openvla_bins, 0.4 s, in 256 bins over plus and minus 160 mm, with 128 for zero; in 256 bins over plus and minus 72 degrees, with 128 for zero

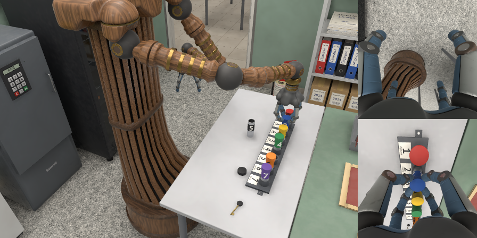R 562 -8 1601, 8 79 61, 31 56 -77, 36, tips 0 -27 177, 28 0 178, 0 28 177, -28 0 177. L 76 -259 2269, 6 79 61, 77 -43 47, 195, tips 0 110 179, 110 0 179, 0 -110 179, -110 0 179. Base. Camera 1937, -6 -79 -61

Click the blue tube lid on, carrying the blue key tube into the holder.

128 133 132 128 128 128 28 128 128 128 128 128 128 128 128 128 128 128 128 128 128 128 128 128 128 255 128 128 128 128 128 128 128 128 128 128 128 128 128 128 128
